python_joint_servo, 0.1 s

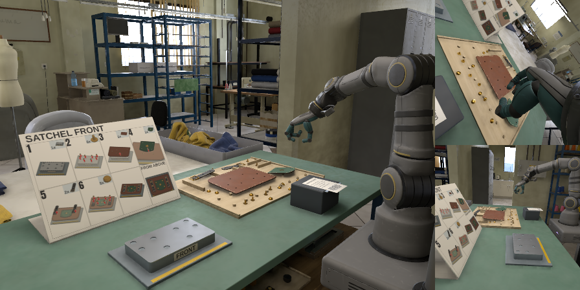R joints 41 -1 9 108 39 55 -72, 446 -121 179, 3 2 -100, 92 39 4, 13, tips 14 20 90, 15 55 91, 5 37 62. Torso joints 496. Base. Camera -163 855 450, 70 -68 -24, -70 -72 -1
arm.servo_j([0.716, -0.016, 0.161, 1.878, 0.682, 0.962, -1.259])
arm.gripper.move(0.013)
arm.move_thumb(0.014, 0.020, 0.090)
arm.move_index(0.015, 0.055, 0.091)
arm.move_middle(0.005, 0.037, 0.062)
torso.move(0.496)
base.move(0.000, 0.000, 0.000)

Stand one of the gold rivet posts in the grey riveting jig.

arm.servo_j([0.629, -0.014, 0.235, 1.954, 0.715, 0.856, -1.260])
arm.gripper.move(0.010)
arm.move_thumb(0.014, 0.021, 0.090)
arm.move_index(0.015, 0.056, 0.091)
arm.move_middle(0.005, 0.037, 0.063)
